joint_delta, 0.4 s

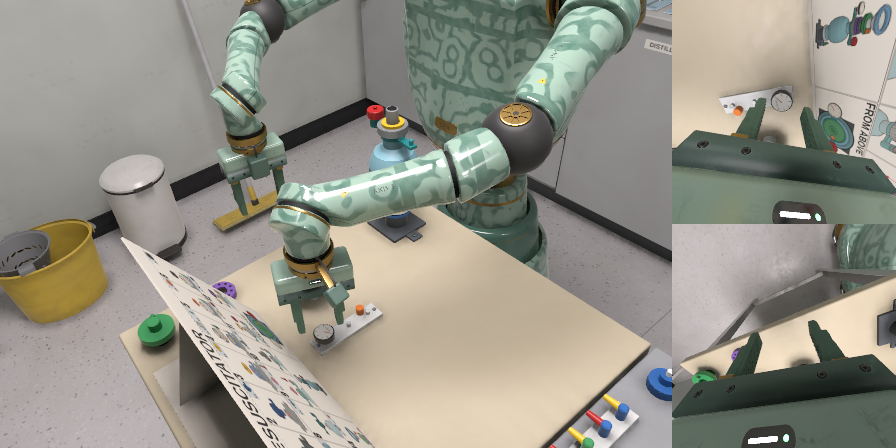R joints 84 17 -86 74 109 -103 9, 550 -80 103, 0 1 -100, -98 18 0, 66. L joints 80 20 -83 51 106 -96 -53, 618 200 64, 0 -1 -100, 92 -39 1, 49. Torso joints 314. Base. Camera 881 707 712, -41 -66 -63, -80 59 -10

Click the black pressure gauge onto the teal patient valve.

L487502498508487515500500 B500500500
